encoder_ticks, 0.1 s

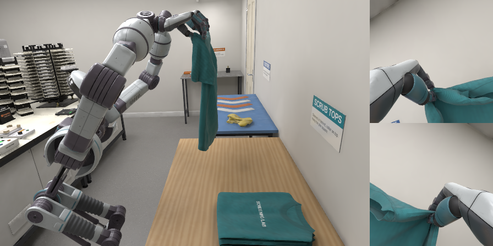R joints -1 147 91 96 60 -87 75, 727 -84 744, 71 -4 -70, 68 -23 70, 0, tips 21 47 155, 29 65 156, 6 63 154. L joints 152 41 -51 82 63 -75 34, 800 239 775, 67 -24 -70, -71 5 -70, 0, tips 20 -45 155, 29 -65 155, 3 -63 155. Torso joints 280. Base. Camera 553 -1234 763, 6 94 -35, 99 -9 -7
2041,3716,3081,3138,2733,1062,2903,0,21,47,155,29,65,156,6,63,154,3781,2519,1468,2985,2770,1192,2430,0,20,-45,155,29,-65,155,3,-63,155,280,0,0,2048

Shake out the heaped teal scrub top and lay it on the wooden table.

2042,3716,3082,3137,2734,1062,2902,0,26,88,136,28,37,143,6,53,148,3781,2519,1468,2985,2770,1192,2430,0,26,-87,136,29,-40,143,7,-49,148,280,0,0,2048
